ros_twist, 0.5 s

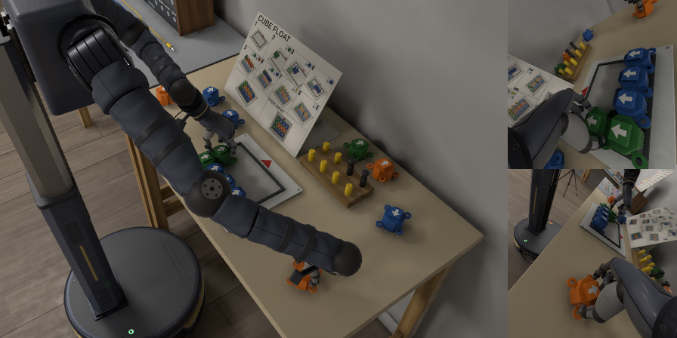R 348 -591 43, 0 0 -100, 8 100 0, 34, tips 15 12 124, 15 77 125, 6 43 71, -10 41 63, -21 40 57. L 361 -128 56, 0 0 -100, -74 67 0, 34, tips 15 -13 124, 15 -78 125, 6 -45 63, -10 -43 57, -22 -41 52. Camera -74 -1062 1089, 34 58 -74, 86 -51 0

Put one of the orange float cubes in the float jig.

right_twist: {linear: {x: 0.002, y: 0.031, z: 0.098}, angular: {x: 0.00, y: 0.01, z: -0.06}}
right_gripper: {position: 0.019}
right_thumb: {thumb_x: 0.000, thumb_y: 0.000, thumb_z: 0.000}
right_index: {index_x: 0.000, index_y: 0.000, index_z: 0.000}
right_middle: {middle_x: 0.000, middle_y: 0.000, middle_z: -0.009}
right_ring: {ring_x: 0.000, ring_y: 0.001, ring_z: -0.006}
right_little: {little_x: -0.001, little_y: 0.001, little_z: -0.004}
left_twist: {linear: {x: -0.001, y: -0.001, z: 0.010}, angular: {x: 0.00, y: 0.00, z: 0.00}}
left_gripper: {position: 0.040}
left_thumb: {thumb_x: -0.001, thumb_y: 0.027, thumb_z: 0.002}
left_index: {index_x: -0.002, index_y: -0.025, index_z: 0.002}
left_middle: {middle_x: 0.000, middle_y: 0.000, middle_z: 0.000}
left_ring: {ring_x: 0.000, ring_y: 0.000, ring_z: 0.000}
left_little: {little_x: 0.000, little_y: 0.000, little_z: 0.000}
